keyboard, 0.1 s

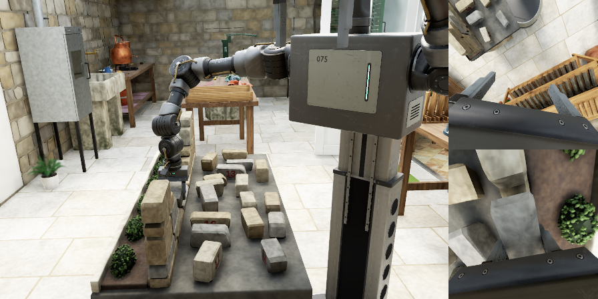R -208 627 1308, 0 100 0, -100 0 0, 56. L 147 30 668, 0 100 0, 73 0 -69, 110. Base. Camera 702, -1 32 95, 100 3 0

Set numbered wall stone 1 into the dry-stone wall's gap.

R> a1 f5 s5 k1 x12
